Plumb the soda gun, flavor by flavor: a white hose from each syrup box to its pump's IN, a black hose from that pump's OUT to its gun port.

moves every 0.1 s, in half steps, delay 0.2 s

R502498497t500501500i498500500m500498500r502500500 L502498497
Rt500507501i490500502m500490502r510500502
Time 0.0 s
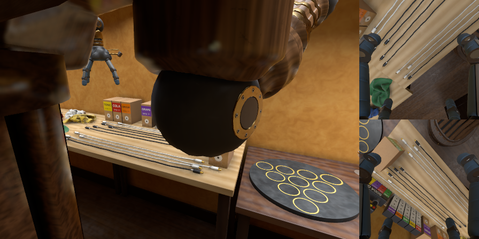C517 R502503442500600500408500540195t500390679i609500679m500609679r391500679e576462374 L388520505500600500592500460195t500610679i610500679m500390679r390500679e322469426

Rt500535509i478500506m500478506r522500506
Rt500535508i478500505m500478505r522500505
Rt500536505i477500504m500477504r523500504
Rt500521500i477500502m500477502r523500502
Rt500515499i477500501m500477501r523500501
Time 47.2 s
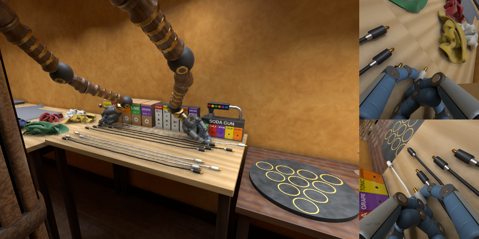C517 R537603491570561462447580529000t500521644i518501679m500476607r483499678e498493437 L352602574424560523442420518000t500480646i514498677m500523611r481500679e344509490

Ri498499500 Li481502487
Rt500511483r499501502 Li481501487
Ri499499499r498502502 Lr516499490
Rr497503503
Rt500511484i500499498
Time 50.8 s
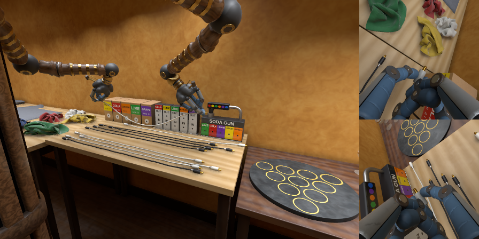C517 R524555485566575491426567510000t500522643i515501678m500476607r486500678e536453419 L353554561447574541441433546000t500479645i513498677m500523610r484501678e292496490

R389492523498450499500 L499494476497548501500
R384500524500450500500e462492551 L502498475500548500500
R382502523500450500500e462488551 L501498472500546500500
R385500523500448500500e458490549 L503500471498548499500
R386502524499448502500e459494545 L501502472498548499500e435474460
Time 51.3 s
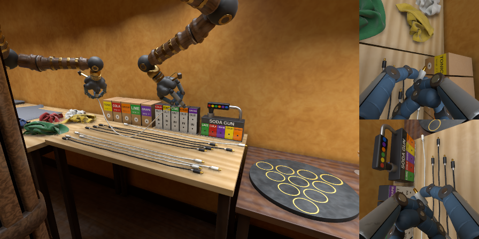C517 R494550492562575522429566475000t500521643i515501678m500476606r486500678e529449430 L354551555470575559466434567000t500479646i513498677m500523609r484501678e273489484

R386502524501450503500e458494542 L502502475498548499500e438478457
R391508527501448503500e460494539 L503504478499548497500e440464463
R401516531502448501500e464494534 L504506483499548497500e442450472
R418530537502452501500 L508520488498548499500
R437548545501460503500 L512536496500544500500
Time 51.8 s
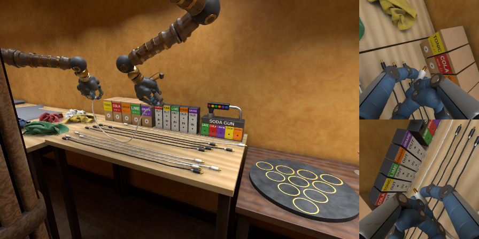C517 R463552500545575548449566444000t500522643i515501678m500476606r486500678e517447442 L355552549498576566499434575000t500479646i513498677m500523610r484501678e256479474

R459566552501470503500 L521562516501536498500
R480578556501482503500 L526586541499528497500
R498590558501488503500 L529598555498524499500e537526527
R511598560502490501500 L528600559498522499500e546530532
R517596561502490501500e482576491 L528596559501522498500
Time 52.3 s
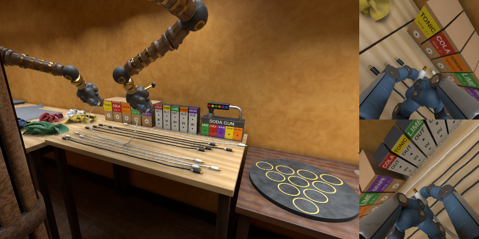C517 R448568515529576559466566432000t500521642i515500678m500476607r486500678e508456447 L361568554520576562524435572000t500479645i513498677m500523610r484501678e257477476

R522590562501490503500e488580482 L527588561501522498500
R524568554e486558488 L524564554501514498500
R524540544502498501500 L523538546
R522520539 L520522539
R524514540 L520514539500500500500
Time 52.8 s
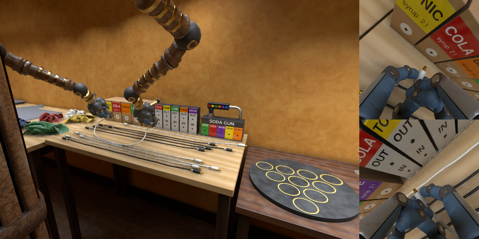C517 R452591532524576561472565430000t500521644i515500678m500476606r486501678e503472446 L368591570531576558536434567000t500479645i513498677m500523609r484501678e270483484

R517508528 L515506529
R508502510 L507500512
hold
hold
hold
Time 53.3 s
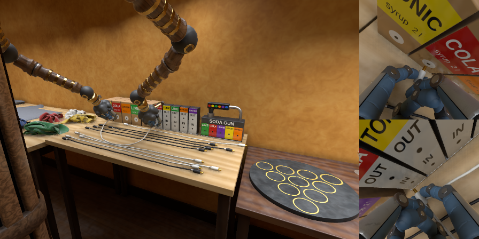C517 R456594539524576561471565430000t500522643i515500678m500476606r486501678e501473446 L372594577531576557536435567000t500479646i513498677m500523609r484501678e276483489

hold
R506502506497502501500 L505500503496504502500
R510504511496504502500 L509498508495508504500
R510504514496504502500 L509496508496506502500
R508504510497504501500 L507496504497504501500
